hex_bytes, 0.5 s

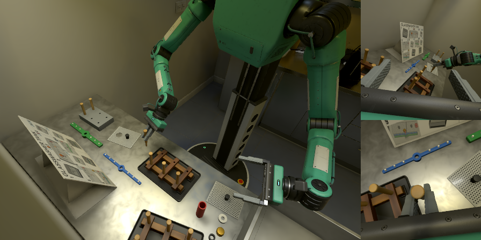R -124 711 635, -50 78 -38, -61 0 79, 12. L 224 532 327, -95 11 30, 26 -29 92, 110. Base. Camera 848, 5 68 73, 100 -7 0

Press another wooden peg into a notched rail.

6652866AE976815640FF6800800800800800800000800800800
